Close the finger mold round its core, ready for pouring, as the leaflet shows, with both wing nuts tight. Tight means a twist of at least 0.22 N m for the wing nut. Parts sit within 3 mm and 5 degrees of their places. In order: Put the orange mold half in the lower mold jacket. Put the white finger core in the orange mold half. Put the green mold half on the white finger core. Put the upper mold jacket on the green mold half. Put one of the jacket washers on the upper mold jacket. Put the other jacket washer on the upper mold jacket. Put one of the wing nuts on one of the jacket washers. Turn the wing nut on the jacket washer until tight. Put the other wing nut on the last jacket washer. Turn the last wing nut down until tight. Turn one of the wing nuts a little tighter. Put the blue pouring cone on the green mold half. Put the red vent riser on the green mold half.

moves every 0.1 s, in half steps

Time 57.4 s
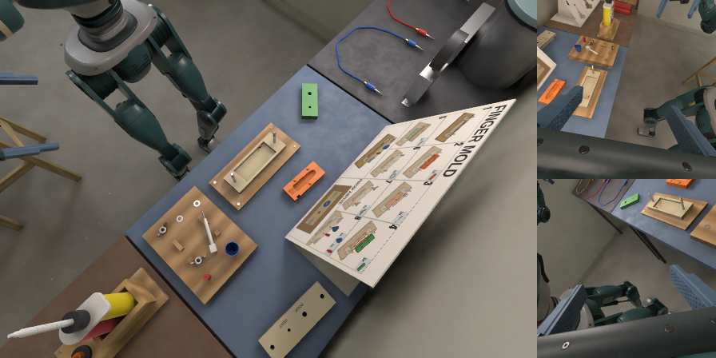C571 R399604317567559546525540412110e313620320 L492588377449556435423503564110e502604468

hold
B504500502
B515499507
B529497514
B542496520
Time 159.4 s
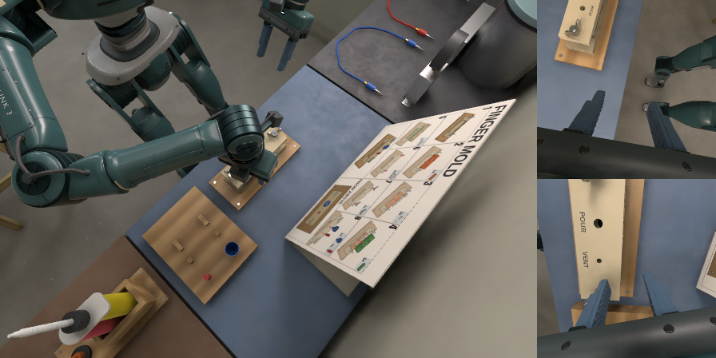C571 R488648301500600500591500458044e415599283 L499633371467587463425500566056e524583467

R484500460498490499500
R479500465498490499500
R470500481500490500500
R465500500500490500500
R463500512500490500500
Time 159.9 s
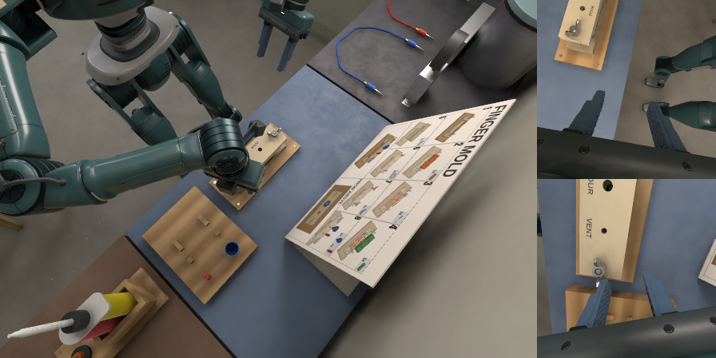C571 R481648296501600500594499467043e408599280 L499633371467587463425500567056e524583467

R471500523499490502500
R486502535499490502500
R500502544501490502500
R510500546502490501500
R517500542502490501500
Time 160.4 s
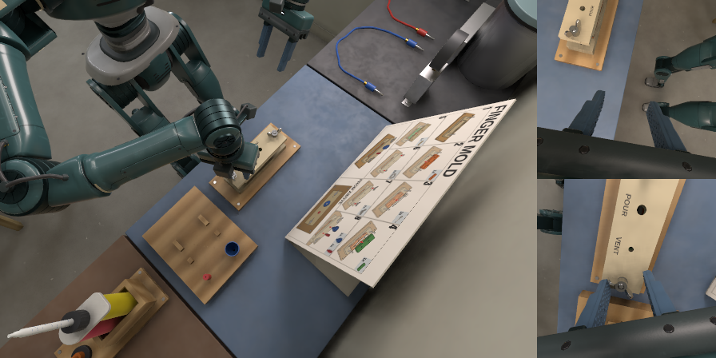C571 R479648306500600500597500476044e408600280 L499633371467587463425500566056e524583466

R527500529500490500500
R536500512500490500500
R540500499501490498500
R534500485501490498500
R520500473501492498500
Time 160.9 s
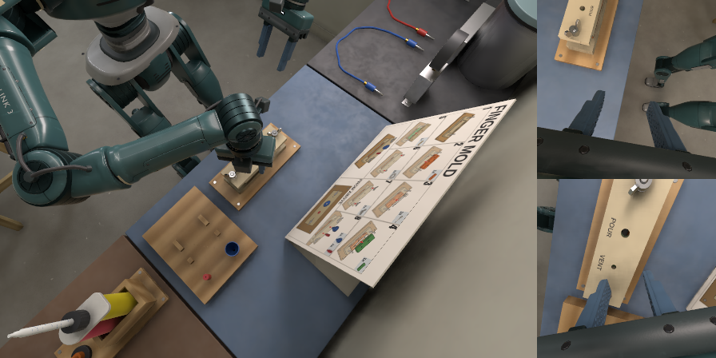C571 R488649306500600500599500486044e416599284 L499633371467587463425500566056e524583466

R507500462500492500500
R498500458500490500500
R490500462498490499500
R477500471498492499500
R466500486500494500500
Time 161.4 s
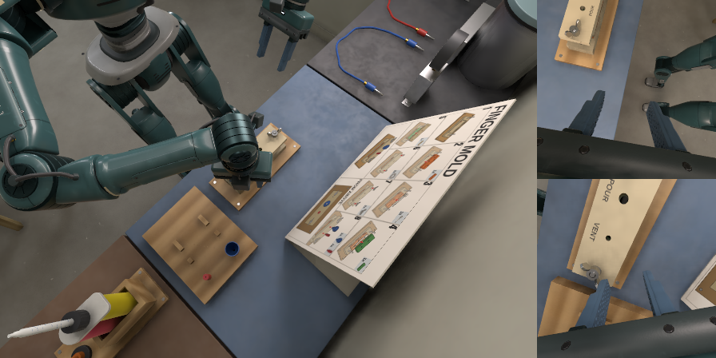C571 R485649298500600500600500493044e413598282 L499633371467587463425500567056e524583467

R459500499
R463500512
R476502526
R489502538
R498500545
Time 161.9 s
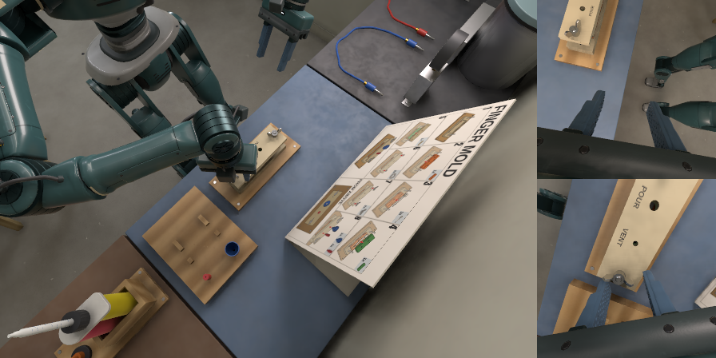C571 R479649303500600500600500494044e407598280 L499633371467587463425500567056e524583466

R508500544
R523500529
R519500505
R487502480
R464502467
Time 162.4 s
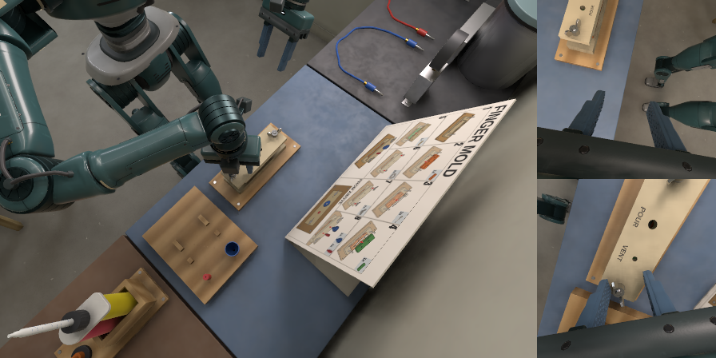C571 R479649306500600500600500494044e410599281 L499633371467587463425500567056e524583467

R472504475
hold
R502502501
hold
hold
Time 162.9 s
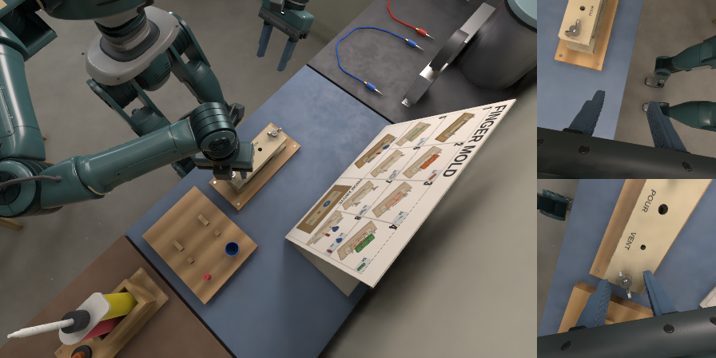C571 R477649304500600500600500494044e406599279 L499633371467587463425500566056e524583467

R500500500500500500463
hold
hold
hold
hold
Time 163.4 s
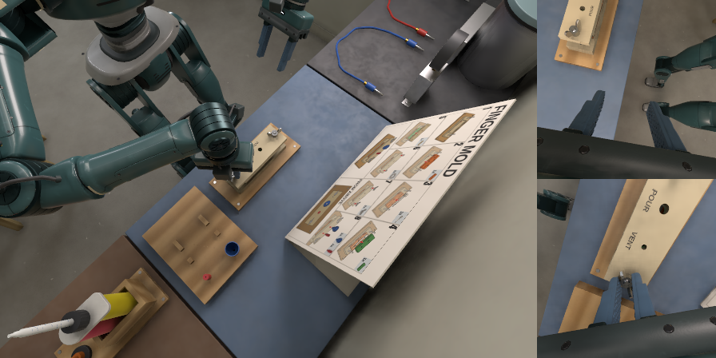C571 R476649304500600500600500494015e406599279 L499633371467587463425500567056e524583466

hold
R502500501500502500500
R502500501500534500500
R502500501500576500500
R502500501499598502500
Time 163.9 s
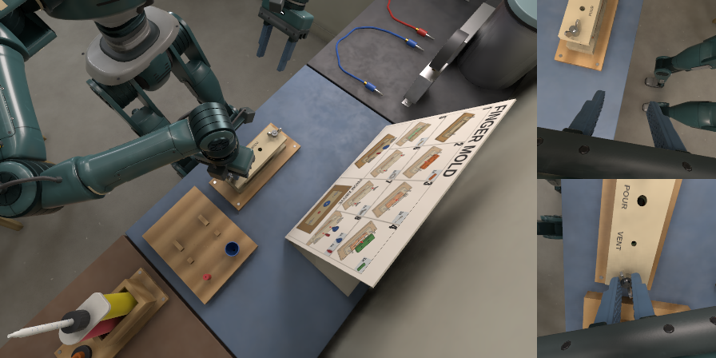C571 R476649304500600500591500459015e405600280 L499633371467587463425500567056e524583466

R500500500499602502500
R500500500499602502500e500522508
R500502500500602500500
R500502500500602500500
R500502500499602502500
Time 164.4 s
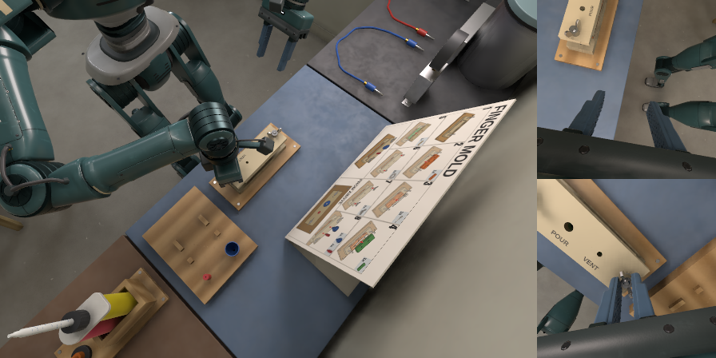C571 R477649304501600500518500402015e405605281 L499633371467587463425500566056e524583467

R500502500501600502500
R500502500501602502500
R500502500499602502500
R500502500499600502500
R500502500500582500500e499496498
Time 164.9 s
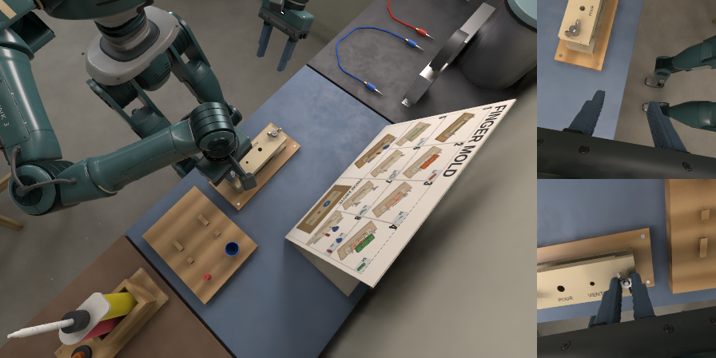C571 R477649304500600500431500427014e406608283 L499633371467587463425500567056e524583466

R500502500500560500500
R500502500500550500500
R500502500502548501500
R500502500502546501500
R500502500499546502500
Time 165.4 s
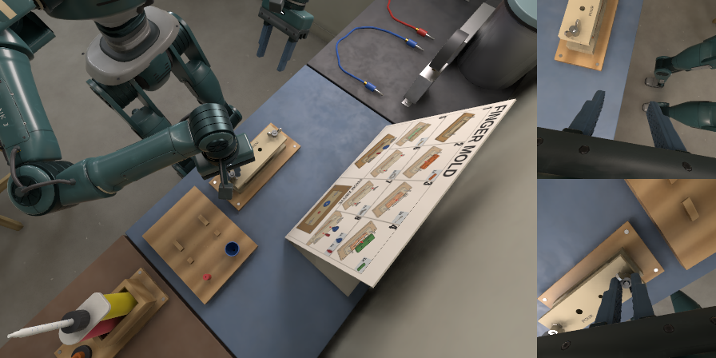C571 R477649304500600500406500466014e405609283 L499633371467587463425500567056e524583466

R500502500499546502500e502496499
R499500502500546500500e500486494
R499500502500538500500
R500500500500524500500
R500500500500518500500
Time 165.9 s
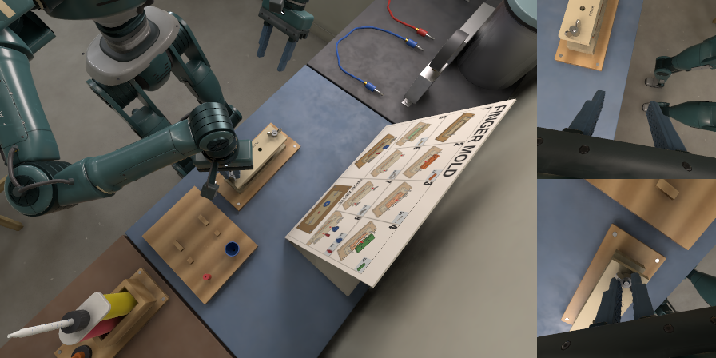C571 R477649304500600500400500496014e405607283 L499633371467587463425500566056e524583466

R500500500500500500500
hold
hold
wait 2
R500500500500500500520
hold
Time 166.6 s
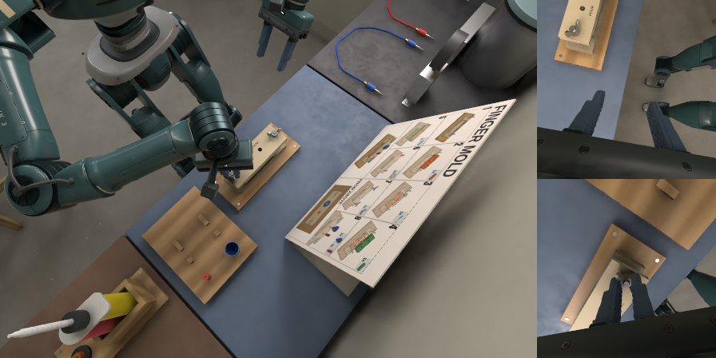C571 R477649304500600500400500495015e405607283 L499633371467587463425500566056e524583466

hold
hold
R500498500
R500486500500498500500
R502470501500496500500e505476491
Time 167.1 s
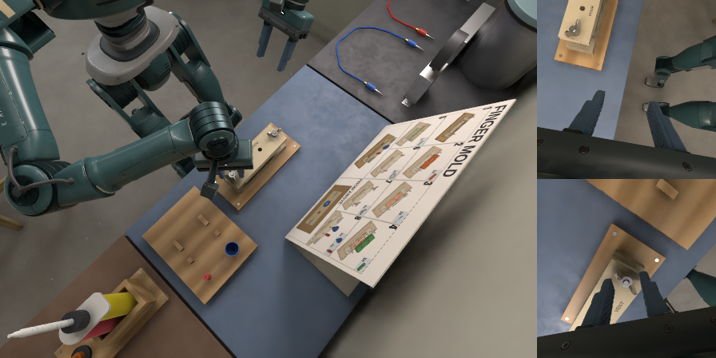C571 R477648304500600500400500494034e406607282 L499633371467587463425500567056e524583466

R507464506500482500500e512464489
R513466514500464500500e518470495
R520474524500450500500e528480504
R527480530500444500500
R530486532501442498500
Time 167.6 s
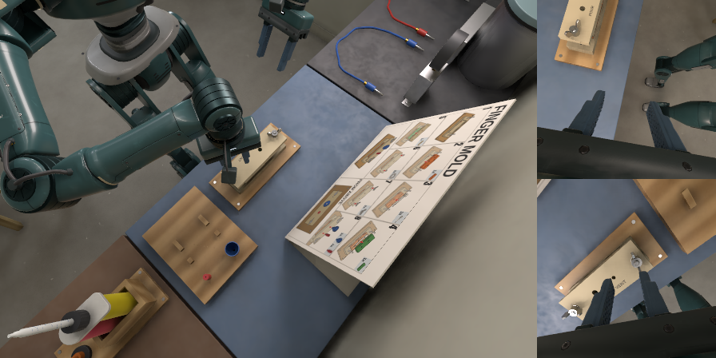C571 R481640308500600500408500460034e412600282 L499633371467587463425500567056e524583466

R532492534501442498500
R531496536500442500500
R532496534500442500500
R532500534501442498500
R534502535501442498500
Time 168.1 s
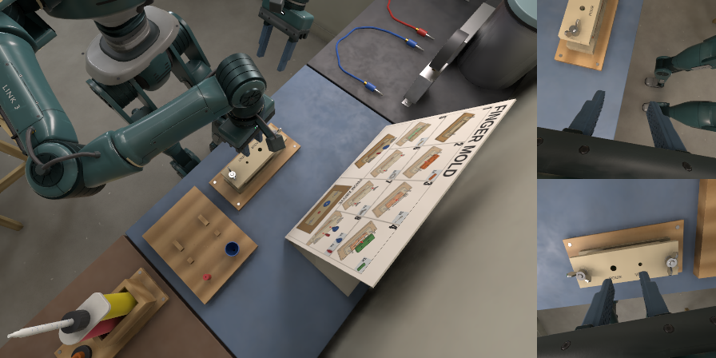C571 R489639318500600500443500418034e422598287 L499633371467587463425500566056e524583466

R534504535500442500500
R531506536500442500500
R530510534501444498500
R529510531501448498500
R524512526501454498500
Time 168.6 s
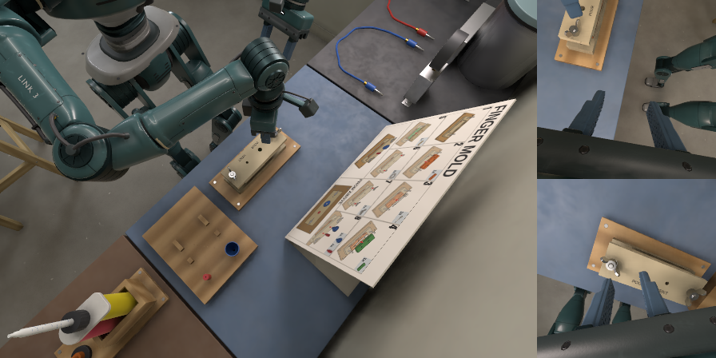C571 R498641327500600500493500400034e432596293 L499633371467587463425500567056e524583466

R519512522501460498500
R515514515500468500500
R511514512500476500500
R507508506500486500500
hold
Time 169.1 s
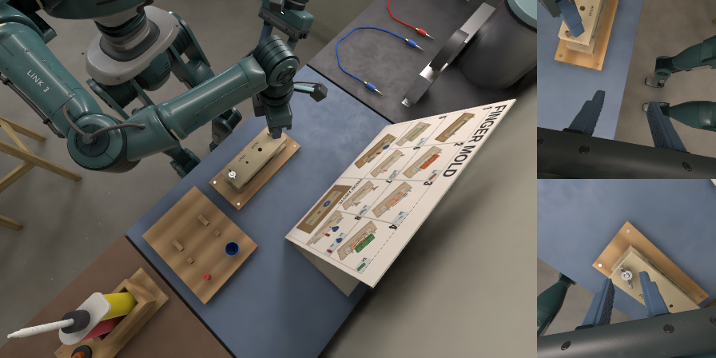C571 R502644331500600500521500402034e435596297 L499633371467587463425500567056e524583466

hold
R500512500
R500526500
R500528500
R500518500
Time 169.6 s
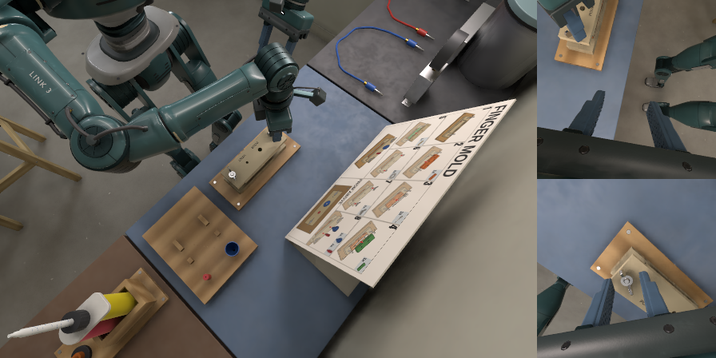C571 R502648331500600500521500402034e435598297 L499633371467587463425500566056e524583466

R500508500501500498500
hold
hold
hold
R500500500500500500473
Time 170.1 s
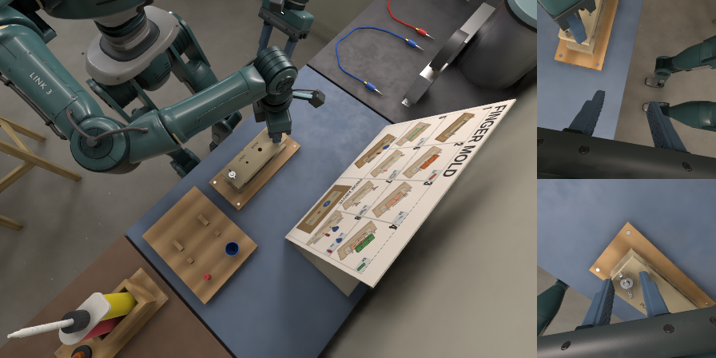C571 R502649331500600500521500402033e435598297 L499633371467587463425500566056e524583466

hold
hold
hold
hold
hold
R500500500502524501500
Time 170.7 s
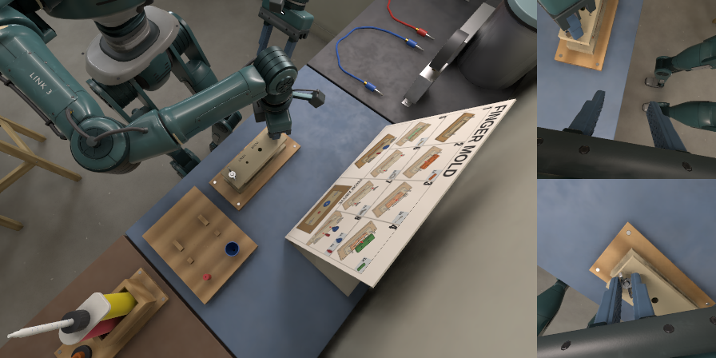C571 R502649331500600500521500402014e434598297 L499633371467587463425500566056e524583466

R501500498501564502500
R501500498499592502500
R500502500499600502500
R500502500499602502500
R500502500499602502500
